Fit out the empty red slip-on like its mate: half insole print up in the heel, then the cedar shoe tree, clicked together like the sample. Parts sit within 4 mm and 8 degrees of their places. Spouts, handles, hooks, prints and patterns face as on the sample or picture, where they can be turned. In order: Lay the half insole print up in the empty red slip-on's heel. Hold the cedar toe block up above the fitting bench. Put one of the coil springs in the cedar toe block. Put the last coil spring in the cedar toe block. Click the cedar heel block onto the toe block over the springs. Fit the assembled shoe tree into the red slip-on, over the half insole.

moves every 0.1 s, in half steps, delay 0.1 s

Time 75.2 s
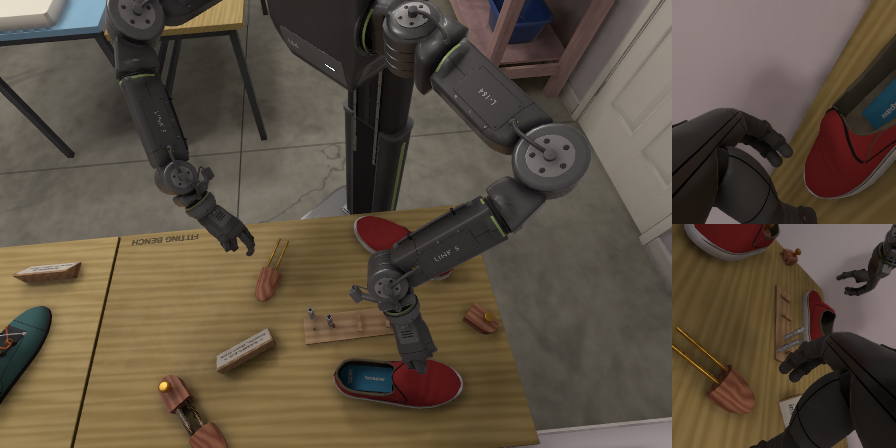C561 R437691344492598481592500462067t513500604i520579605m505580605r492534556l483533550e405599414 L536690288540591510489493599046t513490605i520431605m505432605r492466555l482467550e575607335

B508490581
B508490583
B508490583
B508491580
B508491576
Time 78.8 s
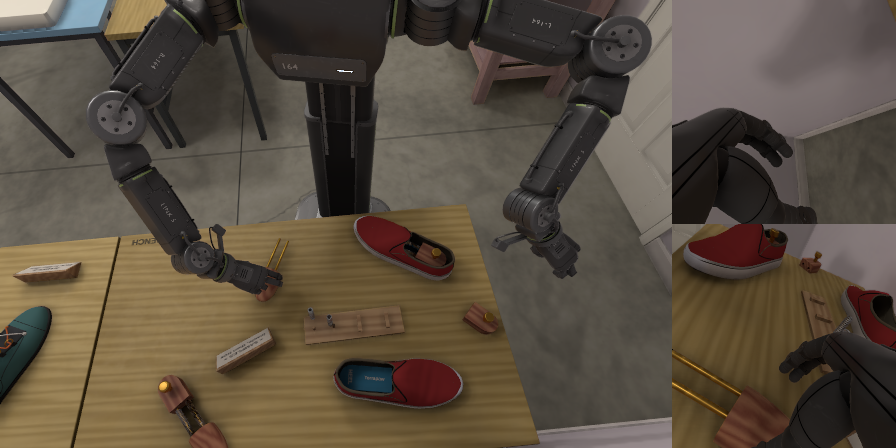C561 R447715335508597525595500469068t513499604i520580605m505580605r492534556l483533550e396621376 L608690331527591531435493576046t513490605i520431605m505432605r492466555l482467550e613607392

R497528505
R499536506
R499538506
R499538506
R499534506
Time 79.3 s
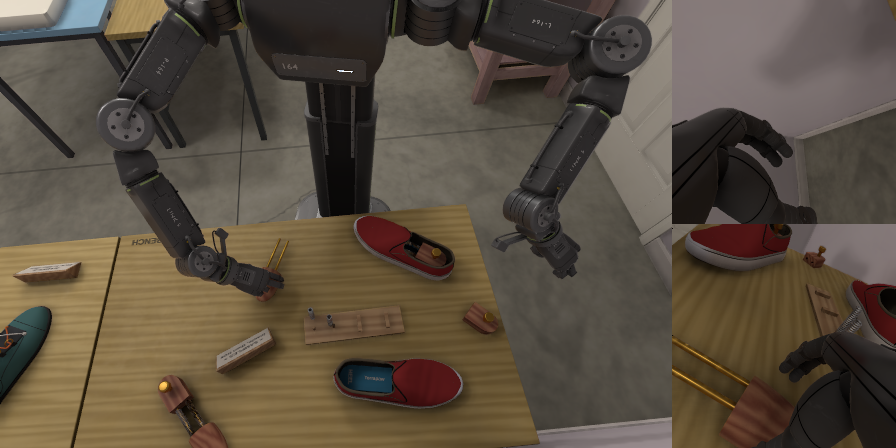C561 R448720336508596525595500469068t513499604i520580605m505580605r492534556l483533550e398625376 L608690331527591531435493576046t513490605i520431605m505432605r492466555l482467550e613607392

R499532506
R500524504
R500514504
R498506504
hold
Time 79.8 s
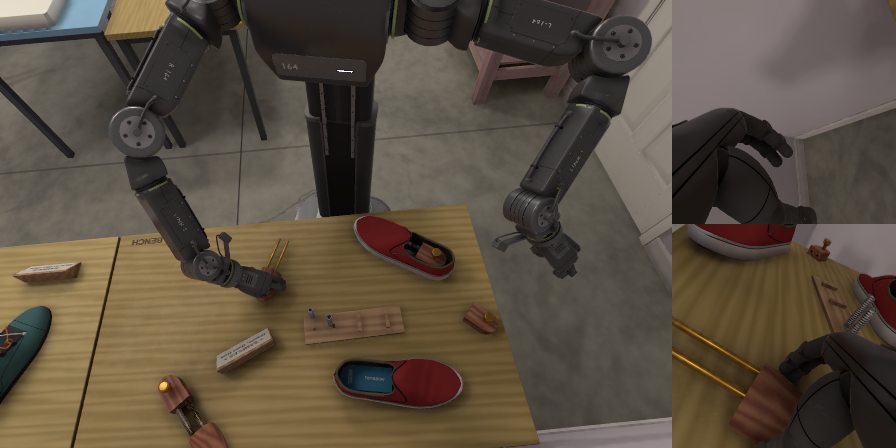C561 R448726337508596525595500469068t513499604i520580605m505580605r492534556l483533550e401630377 L609690331527591531435493576046t513490605i520431605m505432605r492466555l482467550e613607392

Rt500506500i500493500m500495500
hold
Rt500506500i500494500m500495500
Rt500506500i500494500m500495500
R499500502500498500500t500506500i500494500m500495500
Rt500505500i500494500m500495500
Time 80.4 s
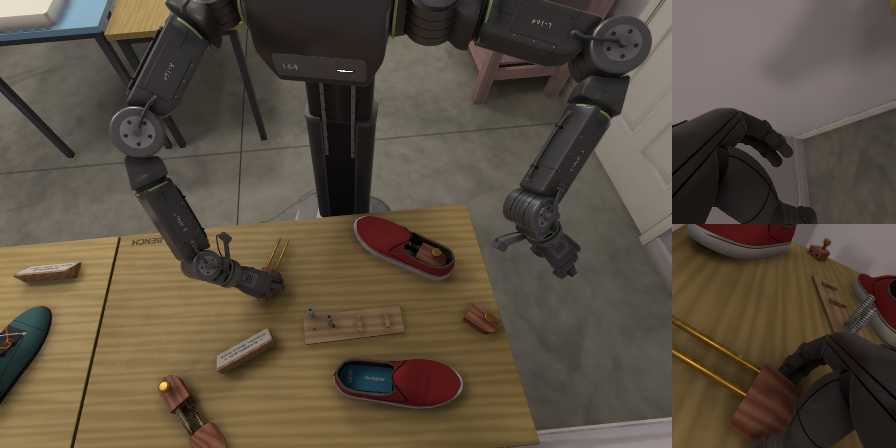C561 R448726337508597525595500469055t513506604i520571605m506575605r492534556l483533550e401630377 L609690331527591531435493576046t513490605i520431605m505432605r492466555l482467550e613607392

Rt500499500i500500501m500495500
Rm500495500
Rt500502500i500499500m499500500
Rt500512500i500495500m499497500r500500499l500500499
Rt501520498i499491499m499493499r500500497l500500498
Rt501524497i499489499m500490499
Rt501522497i499488498m500490498r500500498l500500498
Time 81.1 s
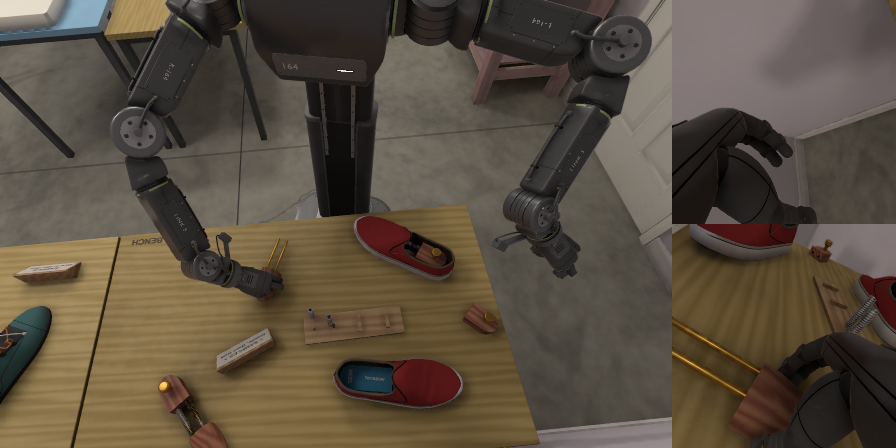C561 R448726337508597525595500470050t513508604i520570606m505571605r492534555l483533549e401630377 L608690332527591531435493576046t513490605i520431605m505432605r492466555l482467550e613607392

Rt501522497i499487498m500489498r500500498l500500498
Rr500500498
Ri499488499r500500498l501500498
hold
Rr500500498l500500498
R498498504 L496498503t500497500i500503500m500503500
R498484504 L488498501498506499500t500495500i500505500m500505500
R496468503500502500500r500501498l500501499 L476500500498514499500i500505500m500505500
R496448503499508497500 L456502499495524496500t500495500i500505500m500505500
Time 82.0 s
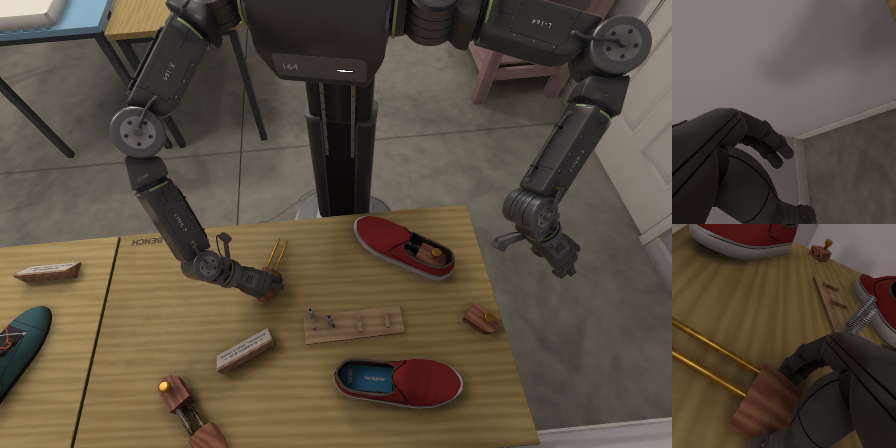C561 R448725337508597525595500470049t512508605i520569605m506570605r492534549l482533545e401630376 L608690331527591531436494576041t513488605i520434605m505434605r492466555l482467550e613607392

R496440503501516494500 L438504500496534494500t500496500i500505500m500505500
R496448505502528490500 L424506497494542493500t500496500
R496464505505538485500r499501499l500501499 L413506497493548492500t500496499m500502499l500500499
R493478506506544483500 L410508495493550492500t500498500m500501500l501500500
R493486506506546483500 L407508496493552492500
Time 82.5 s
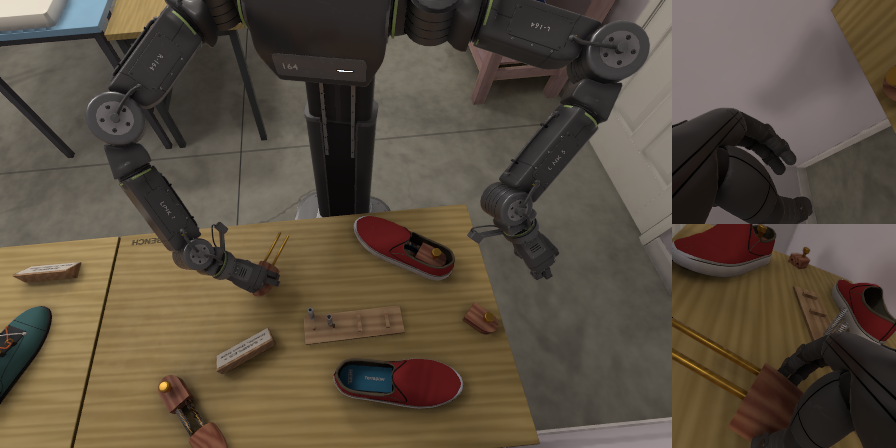C561 R447716337515596524591497458049t512508605i520569605m506570605r492535548l482534543e393623379 L597691330536591521454498589028t513481605i519441605m505441605r492466555l482467550e612608390

R492490507506548483500 L407508496493552492500
R494494508504548482500 L409508497493552492500
R494494508504548482500 L409508497493552492500
R492494507504548482500 L410508495493552492500e479514464
R492494507506548483500 L411508496493552492500
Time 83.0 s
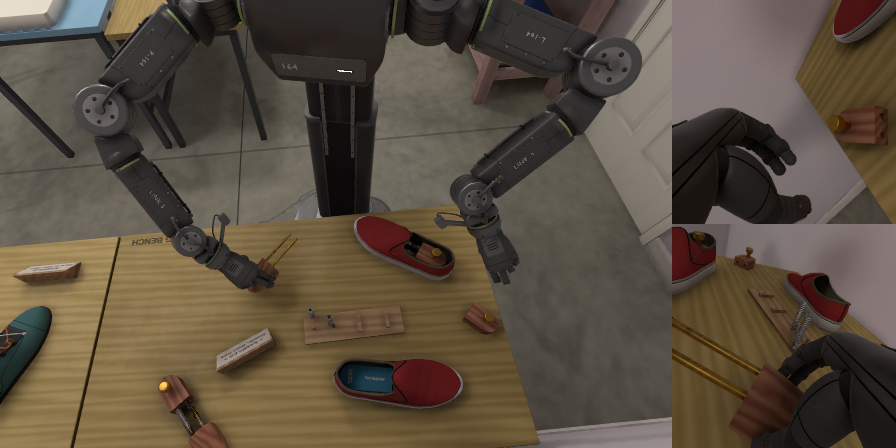C561 R447714338533592520572489431049t512508605i520569605m506570605r491535547l482535543e385625387 L580693328546589502488504599027t513481605i519441605m505441605r492466555l483467550e610611385

R494494508506548483500 L411508496493552492500
R494494508504546482500 L411508496493552492500
R496494509503546484500 L411508496493552492500
R494494508503546484500 L411508496493552492500
R494494508506548483500 L411508496491552491500e472516465
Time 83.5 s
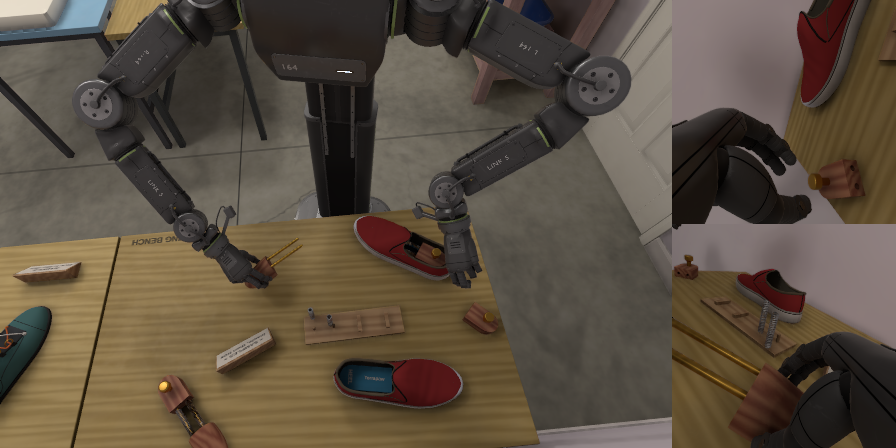C561 R446713338548587510545485412049t512508605i520569605m506570605r491535547l482535543e379631397 L562694326548586481523509597027t513481605i519441605m505441605r492466555l483467550e605614379

R494494508506548483500 L413508497493552492500e471512464
R496494509504548482500t503523496r500501500 L414508495493552492500
R496494509504548482500 L414508495493552492500
R495494511503548484500 L412508494493552492500
R495494511503548484500 L411510496493552492500
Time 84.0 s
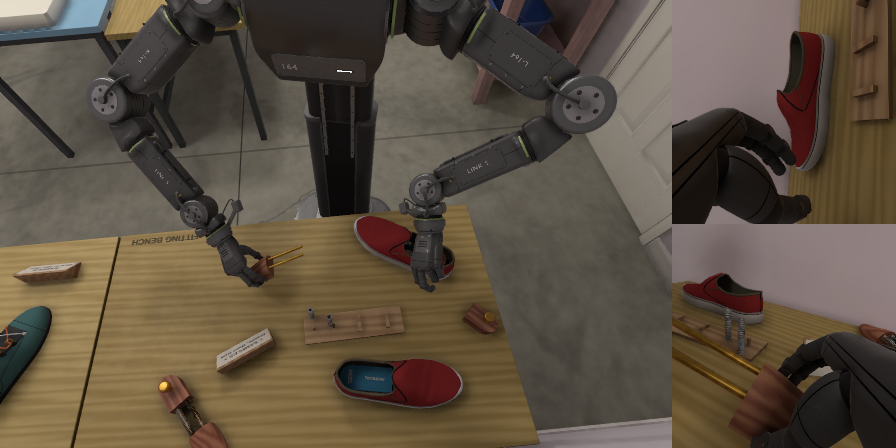C561 R446712339559581495513485402049t513508604i520569605m506570605r491536547l482535543e377640411 L545696324543581460556511582027t513481605i519441605m505441605r492466555l483467550e600617372

R496494509505548485500 L410510495493552492500
R496494509504548482500 L410510495493552492500e468520474
R496494509504548482500 L408508494493552492500
R496494509504548482500 L406508493493554492500
R498494510503548484500e535546556 L404508492493554492500
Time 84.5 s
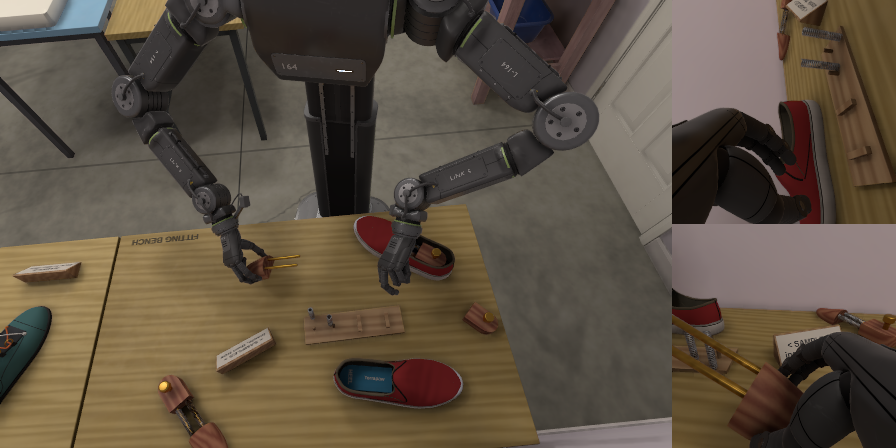C561 R445711340563574478479489403049t513508604i520569605m506570605r491536547l482535543e380651426 L527698322530577444581510557027t513481605i519441605m505441605r492466555l483467550e593621366

R498494510505548485500t501522496 L402510492493552492500
R498496510503548484500 L400510493493552492500e443504458
R498500510503544484500 L398510492493552492500e436504457
R498506508502540486500 L394510490493552492500e433498455
R498512508503532488500 L392512489493552492500e427500457
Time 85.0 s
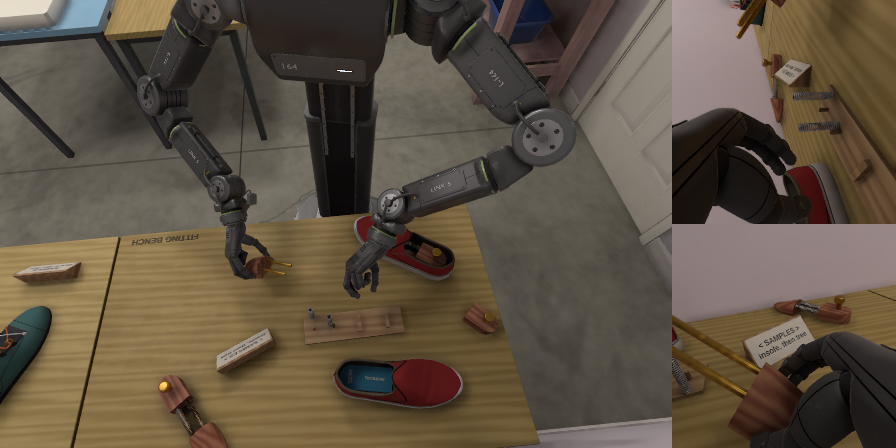C561 R445710341561568460449496414049t513508604i520569605m506570605r491536547l482535543e388659437 L507700320512572432597507525027t513480605i519441605m505441605r492466555l483467550e583623359

R500516504503522493500 L392512489493552492500e424502460
R500514504502512496500 L399516490493550492500e425506467
L407518492494546493500e430510474
L427520495495536496500e444512483
L449520496497524496500e458518491
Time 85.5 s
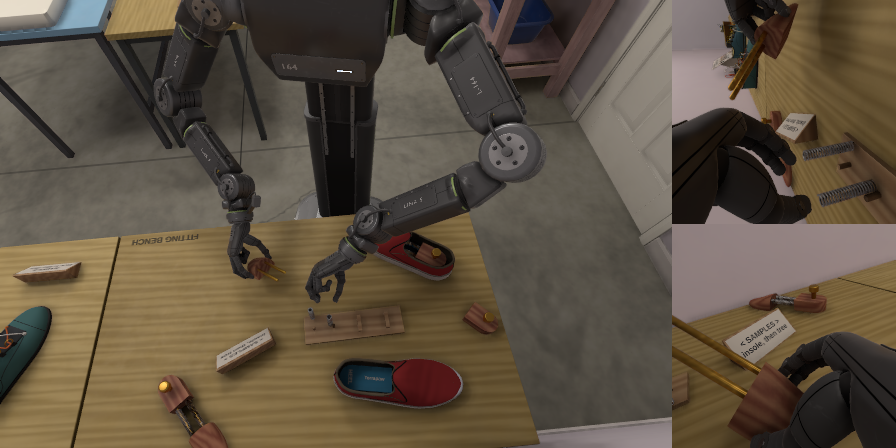C561 R444712341558566452436500423049t513508604i520569605m506570605r491536547l482535543e393664441 L486703317492569428600502490027t513480605i519441605m505441605r492466555l483467550e569623351

L471514500498514499500e475516497
L487508500
hold
hold
hold
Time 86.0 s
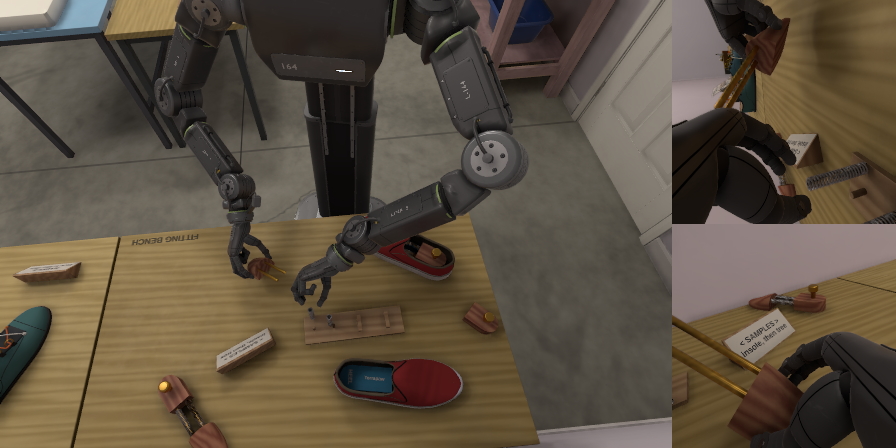C561 R444712341558566452436500423049t513508604i520569605m506570605r491536547l482535543e394664441 L478706316485568428598500479027t513480605i519441605m505441605r492466555l483467550e563626350

hold
Rt500522497
R502498501
R503498499 L504498502
hold
hold
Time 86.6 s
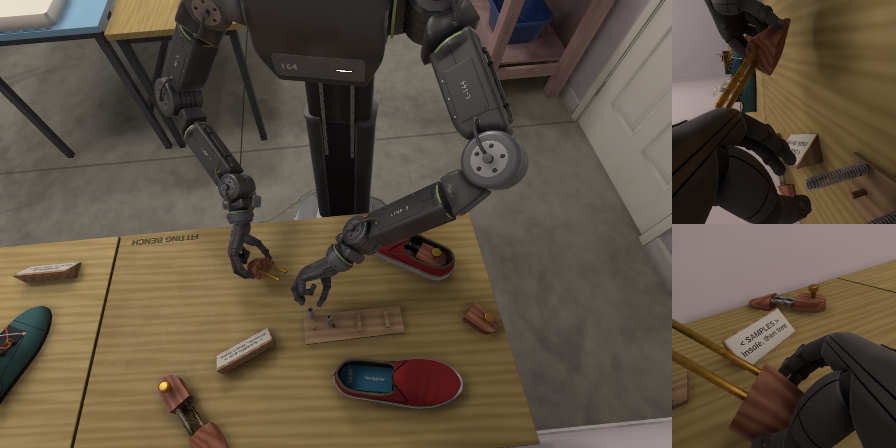C561 R445712341558566452436500423049t511508604i520569606m506570605r491536547l482535543e394664441 L478706316485568428598500479027t513480605i519441605m505441605r492466555l483467550e563626350

hold
hold
L499512497
Rt503523497 L498522495
L496532489
L496534489
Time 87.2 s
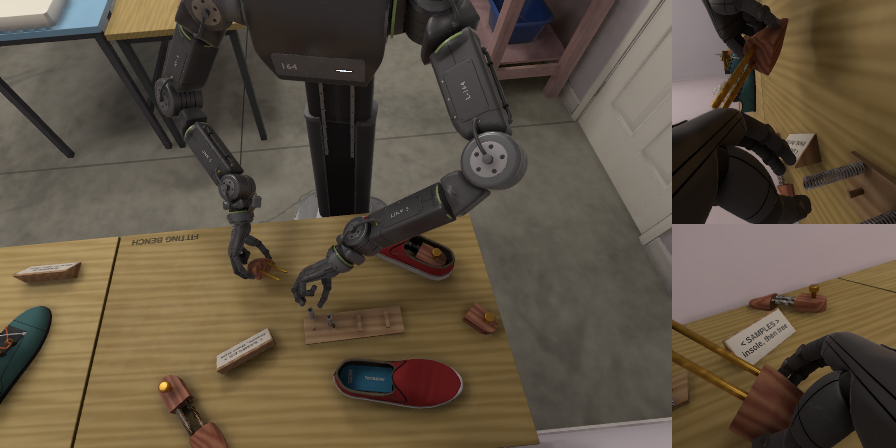C561 R445712341558566452436500423049t511508604i520569606m506570605r491536547l482535543e394664440 L479707316485568428598500479027t513480605i519441605m505441605r492466555l483467550e563627350

L498534490
L499530493
L500520496
hold
hold
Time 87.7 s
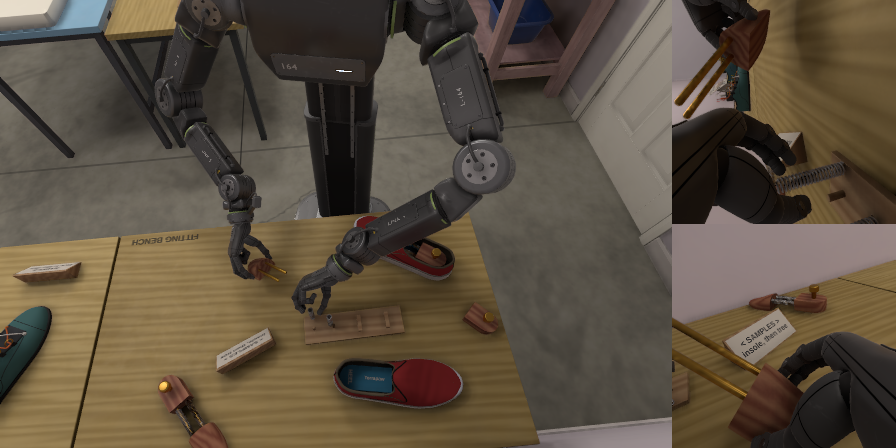C561 R445712341558566452436500423049t512508605i520569606m506570605r491536547l482535543e394664440 L478714314485568428598500479027t513480605i519441605m505441605r492466555l483467550e561633352

Lt500497500i500503500m500503500
Lt500495500i500505500m500505500
Lt500495500i500505500m500505500
Lt499495500i500505500m500505500
Lt499495500i500505500m500505500
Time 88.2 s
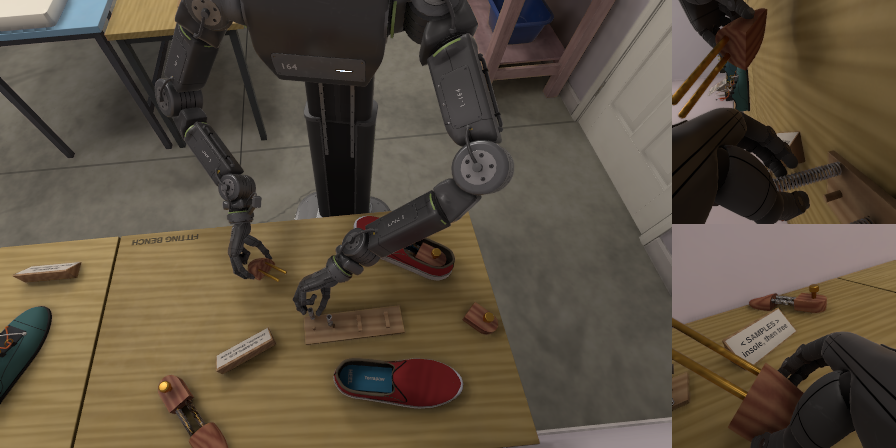C561 R445712341558566452436500423049t512508605i520569606m506570605r491536547l482535543e394664440 L478714314485568428598500479018t513476605i519445605m505446605r492466555l483467550e561634353

Lt500495500i500505500m500505500
Lt500495500i500505500m500505500
Li500505500
Lt500497499i500502499m500502499
Lt501492498i500502499m500503498l500500499
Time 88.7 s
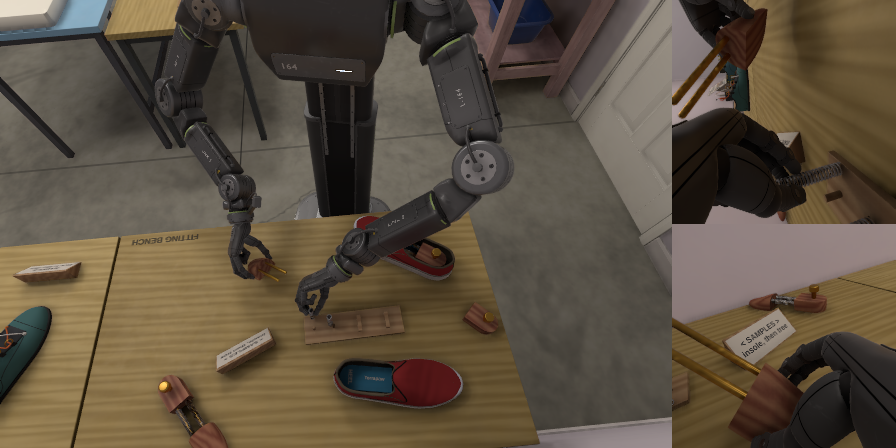C561 R445712341558566452436500423049t512508605i520569606m506570605r491536547l482535543e394664440 L478714314485568428598500479008t512472605i520451606m505451606r492466555l483467550e561634353

Lt501489497i499502499m500504498r500500497l500500498
Lt501490497i499503499m500504498
Li499504499m500505498l500500498
Lr500500498l500500498
Lr500500498
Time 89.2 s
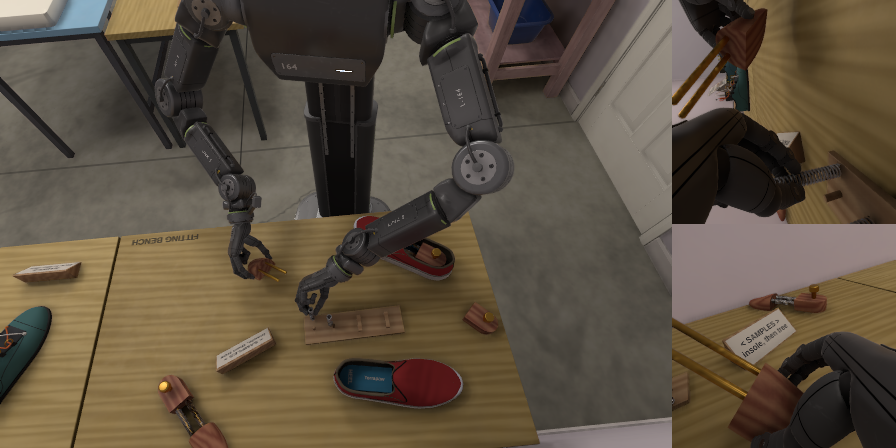C561 R445712341558566452436500423049t512508605i520569606m506570605r491536547l482535543e394664440 L478714314485568428598500479006t513470605i520451606m506451606r492466553l482467548e561634353

Lr500500498l500500498
hold
L501490503r500499498l500499498
L501474503
L502452501504500502500
L500432500509500509500
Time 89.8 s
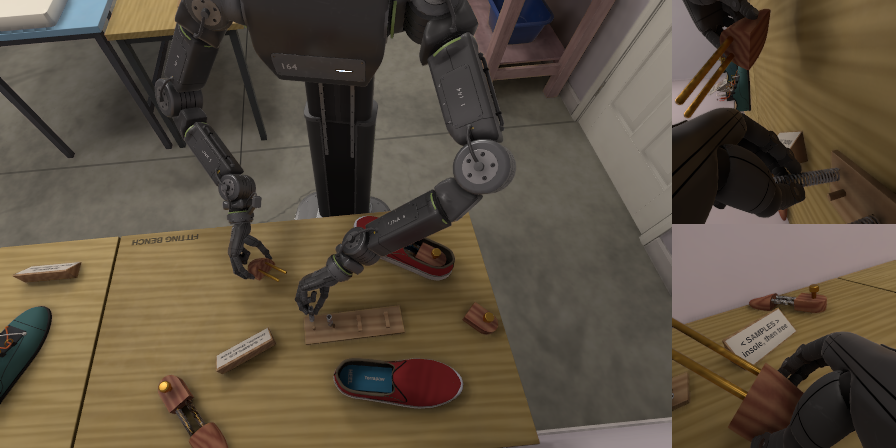C561 R445712341558566452436500423049t512508605i520569606m506570605r491536547l482535543e394664440 L478712314485568428598500479006t513470605i520451606m506451606r492466549l482466544e562633352

L500426500518500517500r500499499l500499499
L500432500526500525500
Rt503523496m499490498 L500442500532502531500
L503452499535502534500
L504456497536502537500
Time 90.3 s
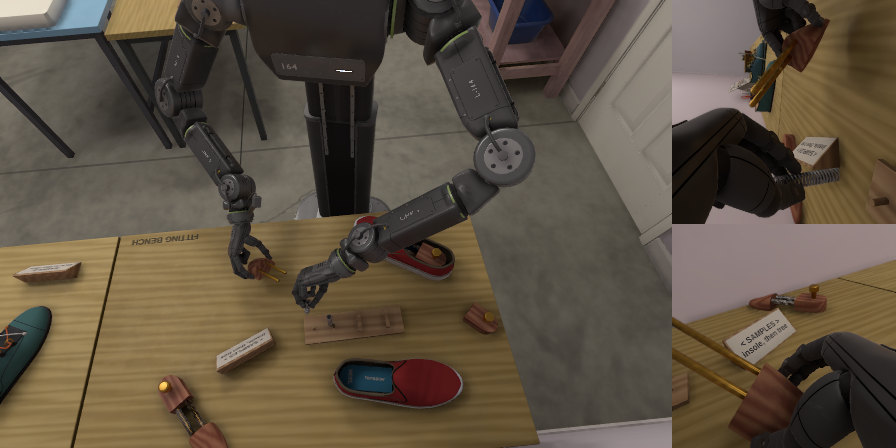C561 R445712341558566452436500423049t513508605i520569606m505570605r491536547l482535543e394664440 L477700314475575439597516480006t513470605i520451606m506451606r492465548l482465544e568627352

L505458498538500538500
L506458496538500538500
L505458498538500538500
L504458497538500538500
L503458499536500537500
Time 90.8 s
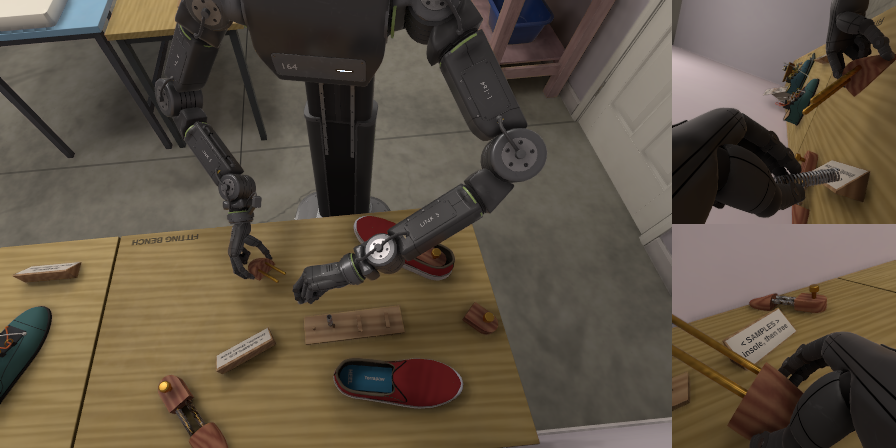C561 R445712341558566452436500423049t513508604i520569606m505570605r491536547l482535543e394664440 L477692314455580459589544488006t513470605i520451606m506451606r492465548l482465543e576635360

L503458499536500537500
L501456498536502537500
L497460501536502537500
L492468507534502536500
L485486513528500529500e484538519
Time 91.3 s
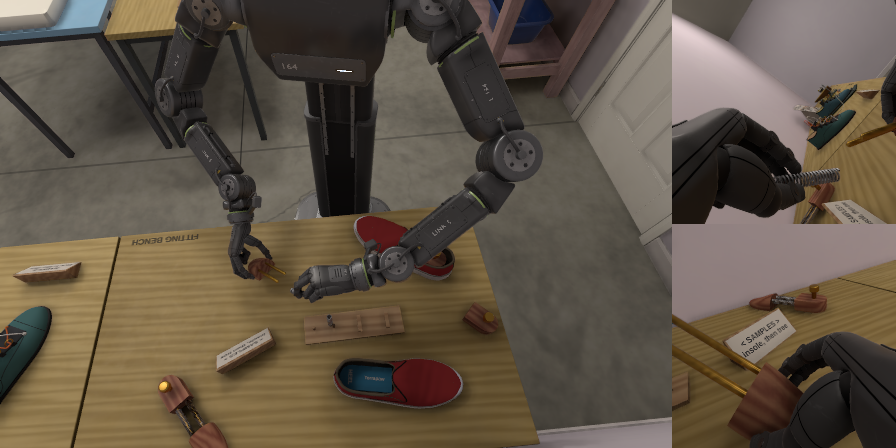C561 R445712341558566452436500423049t513508604i520569606m505570605r491536547l482535543e394664440 L477684314436574479575566501006t513470605i520451606m506451606r492465548l482465543e577641364

Rt501522496 L480504519519500520500
L480514519
hold
hold
L498502504
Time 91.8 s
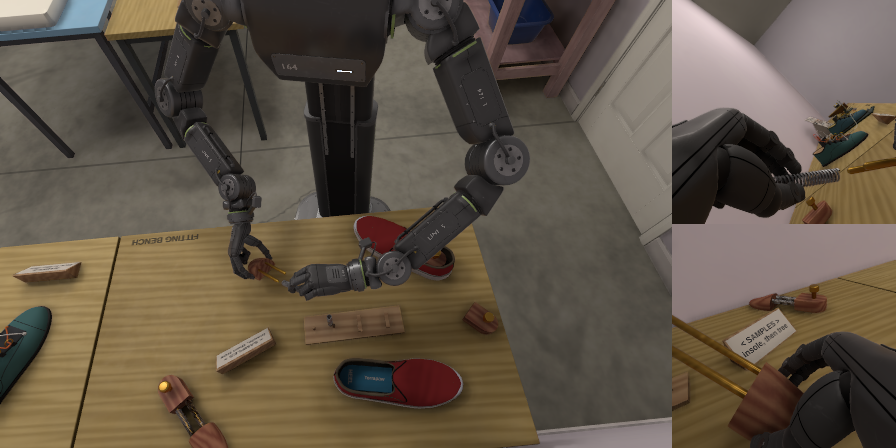C561 R445712341558566452436500423049t513508604i520569606m505570605r491536547l482535543e394664440 L473684317428568487568573508006t513470605i520451606m506451606r492465548l482465543e574647367

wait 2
L499500502502500501500
L496500500504502500500
Rt500522497m500490498 L492500498507502499500
L490502498508504497500
L489502499508504497500
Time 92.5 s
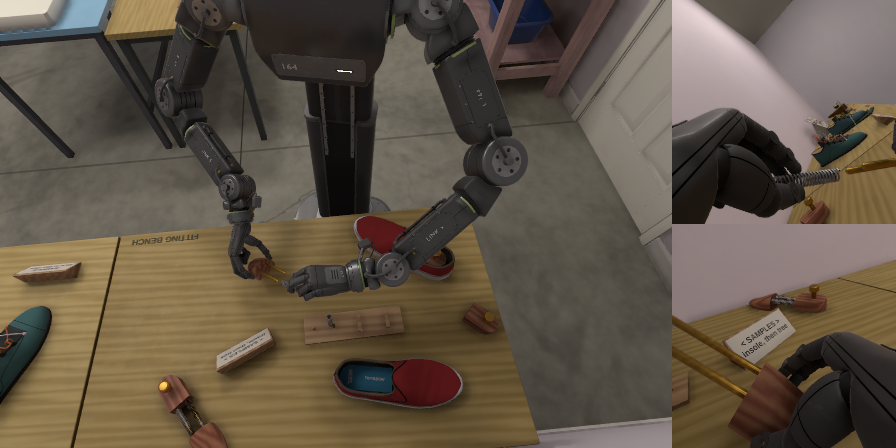C561 R445712341558566452436500423049t512508604i520569606m505570605r491536547l482535543e394664440 L473685317428568489568573510006t513470605i520451606m506451606r492465548l482465543e573647366

L488504501
L489504504
L492506507
L492506507
L493506510
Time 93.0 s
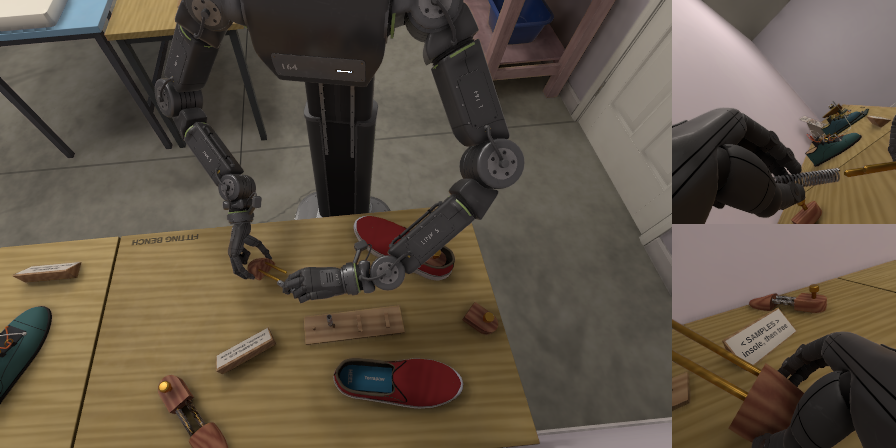C561 R445712341558566452436500423049t511508604i520569606m505570605r491536547l482535543e394664440 L470686317429570493569572511006t513470605i520451606m506451606r492465548l482465543e571646365

L491506509
L493504510
Rt503523497 L494504508
hold
hold
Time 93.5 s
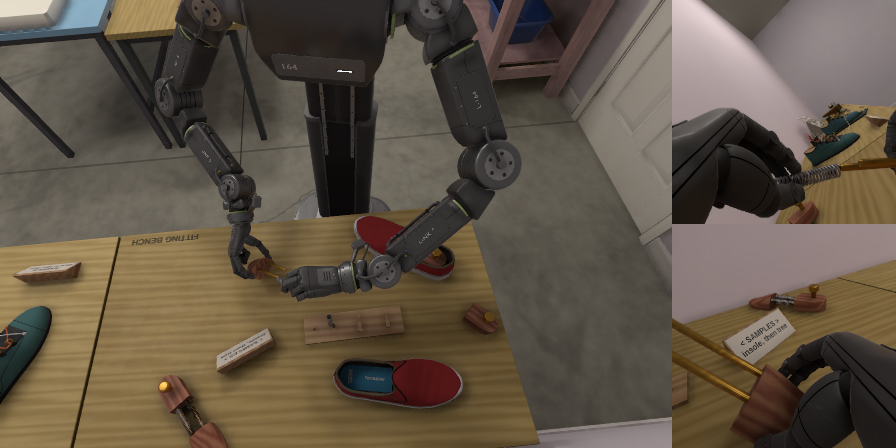C561 R445712341558566452436500423049t510508604i520569606m505570605r491536547l482535543e394664440 L469687318429570493569572511006t512470605i520451606m506451606r492465548l482465543e570647365

Rt505523497
hold
hold
L503496499
L509490495
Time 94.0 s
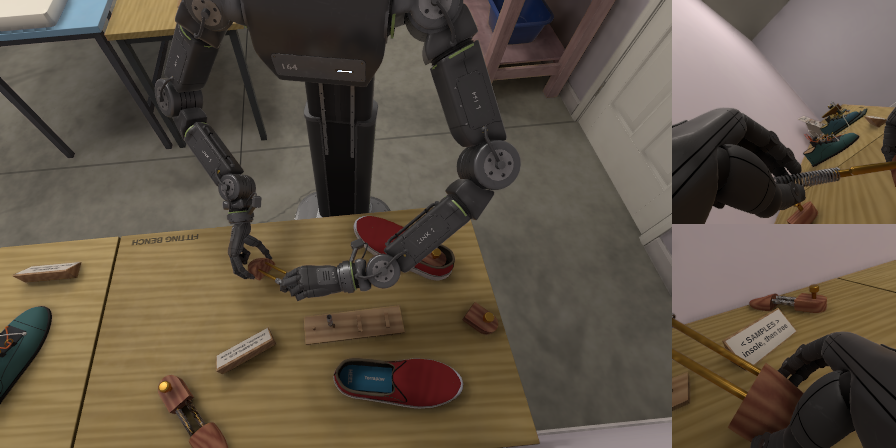C561 R445712341558566452436500423049t512508605i520569606m505570605r491536547l482535543e394664440 L469687318429570493569572511006t513470605i520452606m506452606r492465548l482465543e570648365

L513488491
L516486490
L516486490
L513488491
L509490495
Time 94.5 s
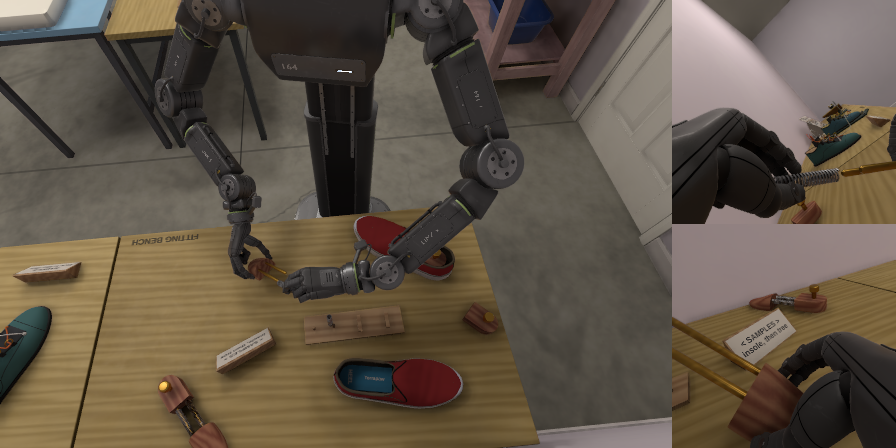C561 R445712341558566452436500423049t512508605i520569606m505570605r491536547l482535543e394664440 L471686316429570493569572511006t513470605i520452606m506452606r492465548l482465543e571646365

L505494498
hold
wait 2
L498500504
L497502507500502500500
L496506509499502502500
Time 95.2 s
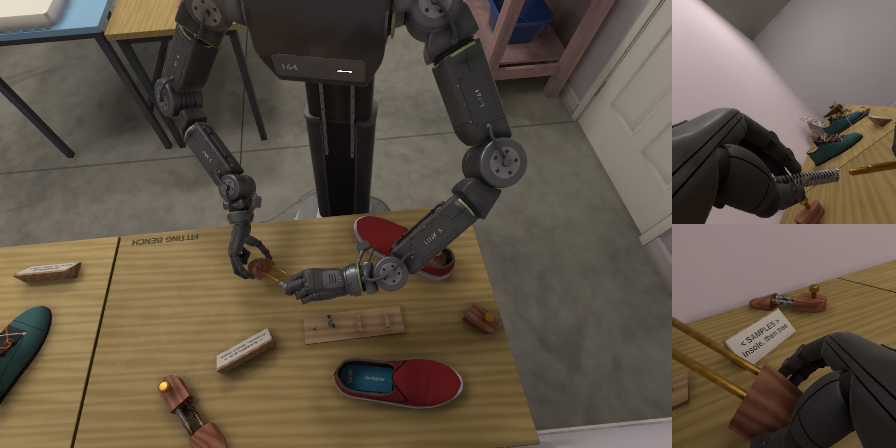C561 R445712341558566452436500423049t512508605i520569606m505570605r491536547l482535543e394664440 L472685315429570493569572511006t513470605i520452606m506452606r492465548l482465543e572645364

L495506511
L492508512499502502500
L492508512
L490508511
L491508509
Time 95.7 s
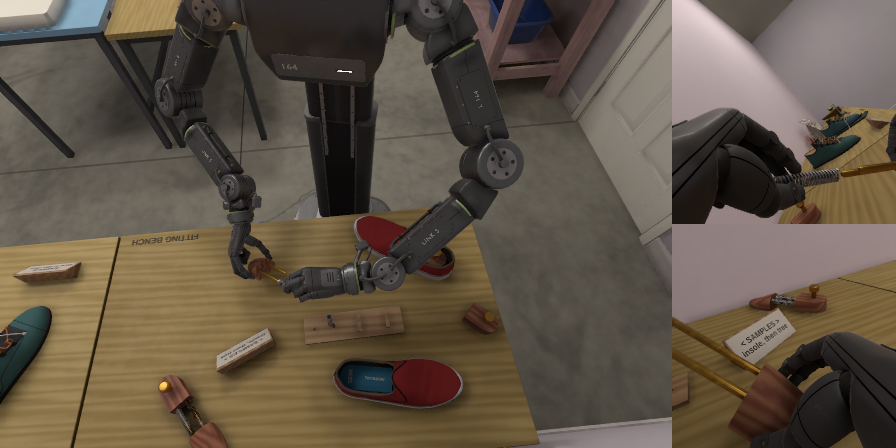C561 R445712341558566452436500423049t512508605i520569606m505570605r491536547l482535543e394664440 L471686317428569493568572510006t513470605i520452606m506452606r492465548l482465543e571647365

L491506509
L491506509
L494504508
L495502506
hold
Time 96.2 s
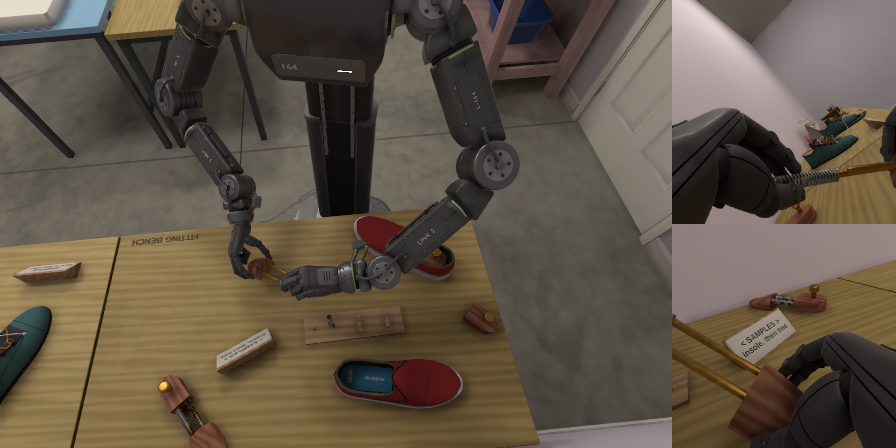C561 R445712341558566452436500423049t512508605i520569606m505570605r491536547l482535543e394664440 L469688318428569493568572510006t513470605i520452606m506452606r492465548l482465543e570648365

Lt502492497i500505498
hold
hold
L494504508
L486512516
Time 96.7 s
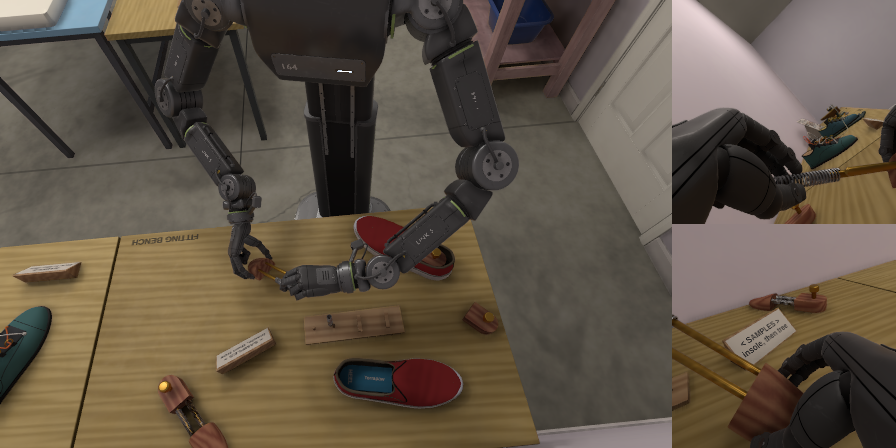C561 R445712341558566452436500423049t512508605i520569606m505570605r491536547l482535543e394664440 L468688319428569493568572510006t513471604i521452605m506452605r492465548l482465543e569648365

L476520524
L471524528
L466526530
L466528530
Rt501523496m500490498 L466528530
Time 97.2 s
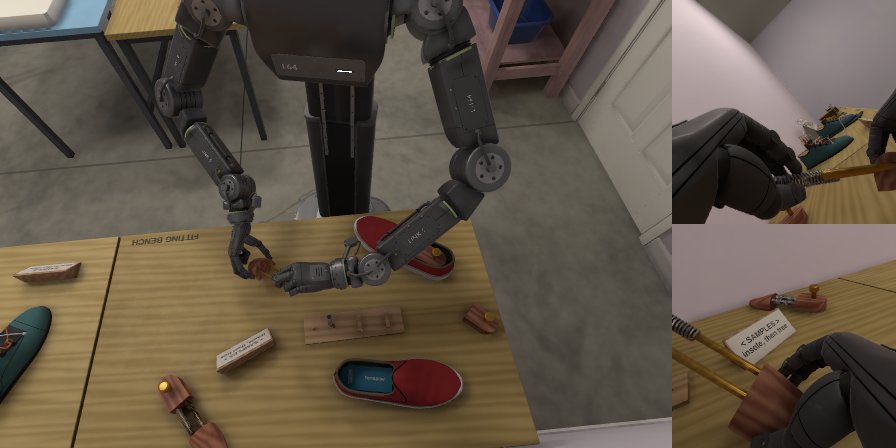C561 R445712341558566452436500423049t512508605i520569606m505570605r491536547l482535543e394664440 L464691322428569493568572510006t513471604i521452605m506452605r492465548l482465543e567651367

L468528531
L472524527
L476522524t501494499i499503499m499503499
L483514517t500498500i500501500m500501500
Lt500501500i500499500m500499500
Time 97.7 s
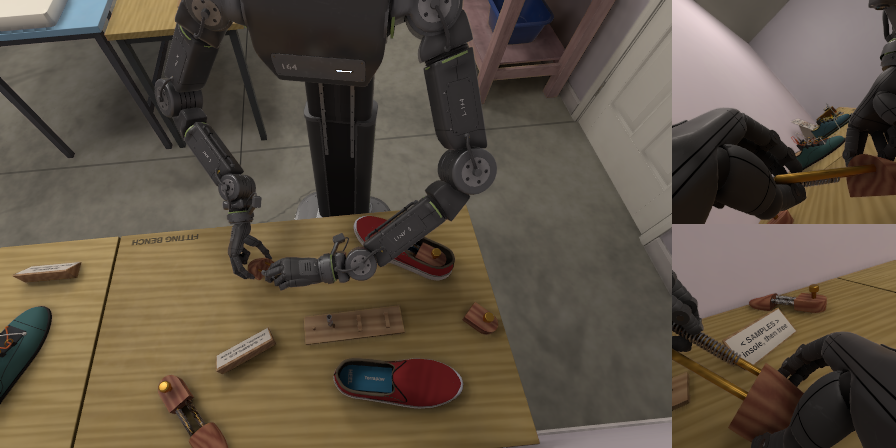C561 R445712341558566452436500423049t512508604i520569606m505570605r491536547l482535543e394664440 L458697328428569493568572510006t513471605i521452605m505452605r492465548l482465543e562655369

Li500499500m500498500
Lt500502500i500498500m500498500
Lt500502500i500497500m500497500
Lt500503500i500496500m500497500
hold
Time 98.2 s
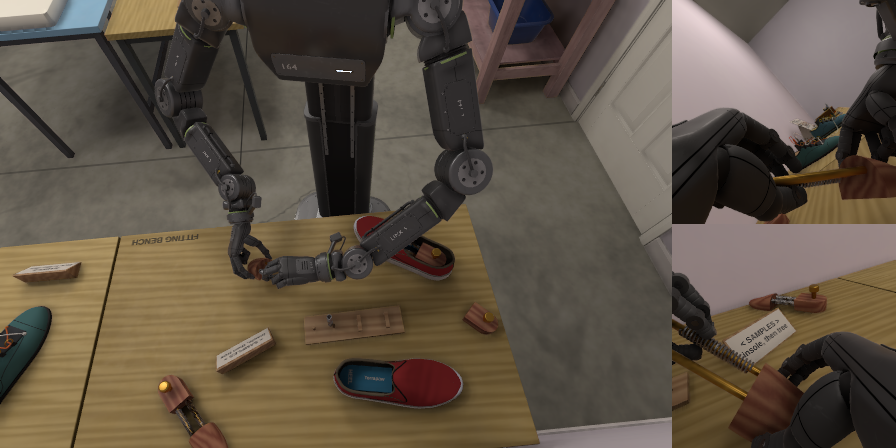C561 R445712341558566452436500423049t512508604i520569606m505570605r491536547l482535543e394664440 L457698329428569493568572510011t513473605i521450605m505449606r492465548l482465543e561656369

Lm500497500r500501503l500500502
Li499499500l500502504
Lm500499500l500501503
Lr500500502
Ll500500501
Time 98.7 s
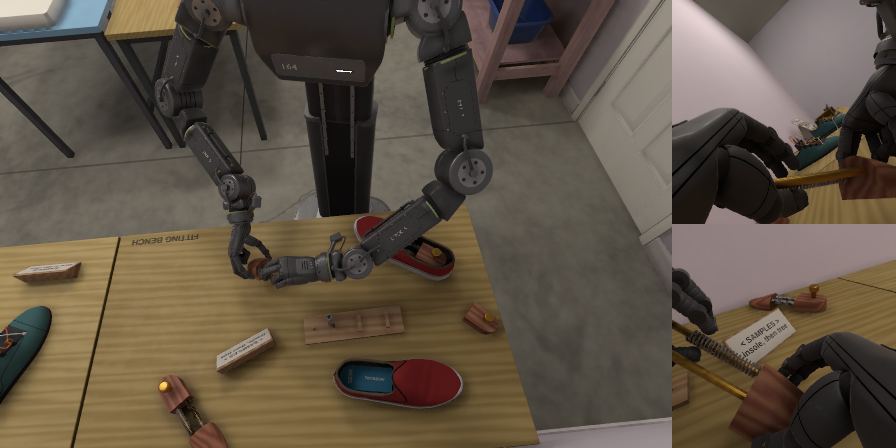C561 R445712341558566452436500423049t512508604i520569606m505570605r491536547l482535543e394664440 L457698329428569493568572510017t513475605i520446605m505446606r492466551l482466547e561656369

Lr500500502l500500501
Lr500501503l501501503
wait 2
L512488503
Rt503523496 L525476503t500502500i500498500m500498500r499500501
L543466503495502497500t500505500i500495500m500495500
